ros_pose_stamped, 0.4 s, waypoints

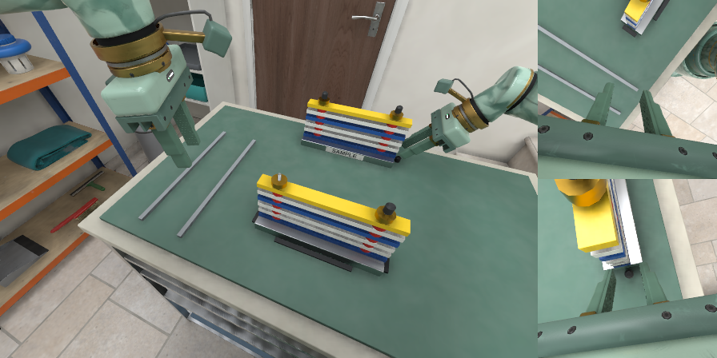R 675 -267 57, 16 55 -82, 96 -27 1, 34. L 420 169 210, 7 -11 -99, -99 -8 -6, 38. Base. Head 8 46. Camera 174 11 425, 68 10 -73, 14 -99 0
right_pose: {position: {x: 0.6747, y: -0.2667, z: 0.0571}, orientation: {x: -0.758, y: -0.579, z: -0.242, w: 0.177}}
right_gripper: {position: 0.0340}
left_pose: {position: {x: 0.4201, y: 0.1687, z: 0.2104}, orientation: {x: 0.733, y: -0.677, z: 0.062, w: 0.017}}
left_gripper: {position: 0.0376}
base: {forward: 0.0000, left: 0.0000, turn_left: 0.000}
head: {pan: 0.143, tilt: 0.811}

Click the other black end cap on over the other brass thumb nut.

right_pose: {position: {x: 0.6746, y: -0.2659, z: 0.0334}, orientation: {x: -0.758, y: -0.579, z: -0.242, w: 0.177}}
left_pose: {position: {x: 0.4200, y: 0.1688, z: 0.2104}, orientation: {x: 0.733, y: -0.677, z: 0.063, w: 0.017}}
